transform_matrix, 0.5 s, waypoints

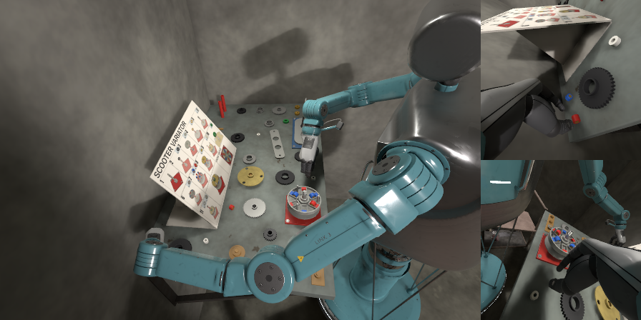R 332 43 74, -9 1 -100, -14 99 2, 10, tips 15 29 125, 15 65 126, 6 43 74. L 583 583 49, 32 28 -90, -74 67 -6, 12, tips 15 -27 124, 15 -66 125, 7 -43 75. Base. Camera 78 641 757, 51 -51 -69, -78 -62 -12
right matrix: -0.986 -0.138 -0.095 0.332 -0.139 0.990 0.006 0.043 0.093 0.019 -0.995 0.074; gripper: 0.010; thumb: 0.015 0.029 0.125; index: 0.015 0.065 0.126; middle: 0.006 0.043 0.074
left matrix: -0.591 -0.738 0.325 0.583 -0.685 0.672 0.280 0.583 -0.425 -0.057 -0.903 0.049; gripper: 0.012; thumb: 0.015 -0.027 0.124; index: 0.015 -0.066 0.125; middle: 0.007 -0.043 0.075
base: 0.000 0.000 0.000

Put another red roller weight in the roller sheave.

right thumb: 0.015 0.030 0.125; index: 0.015 0.064 0.126
left matrix: -0.597 -0.733 0.326 0.583 -0.679 0.678 0.280 0.584 -0.426 -0.055 -0.903 0.032; middle: 0.006 -0.043 0.075
